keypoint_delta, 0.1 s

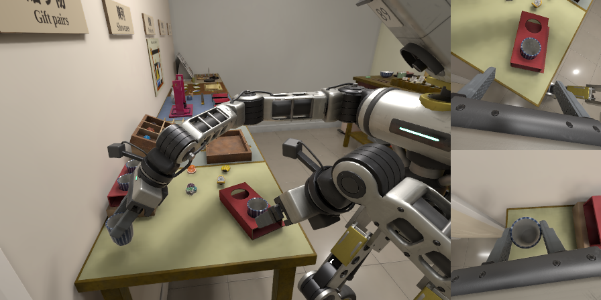R -233 344 382, -64 75 -18, -28 -1 96, 49. L 107 318 369, -29 77 58, 89 0 45, 103. Base. Camera 1248, -1 44 90, 100 3 0

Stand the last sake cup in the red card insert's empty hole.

R526471524508501497503502474 L500500500 B500500500
